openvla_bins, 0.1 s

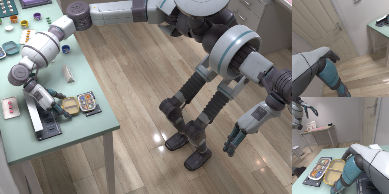R -374 46 1608, 61 33 72, 35 70 -62, 71, tips 22 -7 154, 21 115 155, 9 53 89. L 336 147 1203, -4 67 74, 79 -44 44, 119, tips 21 14 152, 30 -130 154, 6 -130 154. Base. Camera 2066, 4 -67 -74

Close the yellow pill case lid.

129 126 126 123 119 136 118 128 128 128 128 128 128 128 128 127 128 128 128 128 128 128 255 128 128 128 128 128 128 128 128 128 128 128 128
